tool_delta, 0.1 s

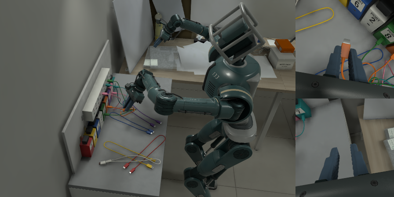R 68 914 1603, -57 82 8, 13 -1 99, 22. L -98 1022 1108, -50 82 -27, -45 2 89, 15. Base. Camera 1175, 1 65 76, 100 -2 0

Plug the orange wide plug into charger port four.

R500500500 L522507482490499515485 B500500500
